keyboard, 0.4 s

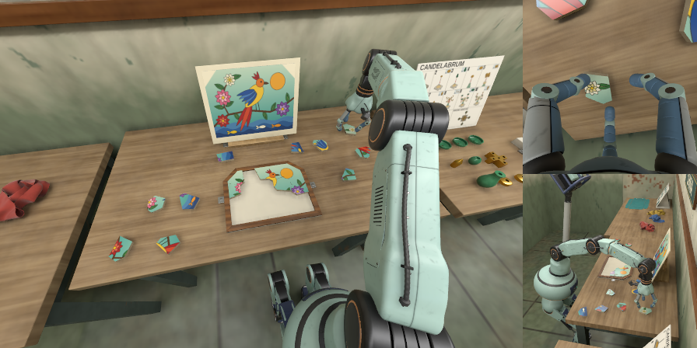R 376 518 622, 1 100 1, -82 0 57, 65, tips 0 -41 147, 35 20 147, -35 20 147. Base. Head -10 55. Camera 561, 0 82 57, 100 0 0

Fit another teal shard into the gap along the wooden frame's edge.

> d20 f7 w10 k1 e1
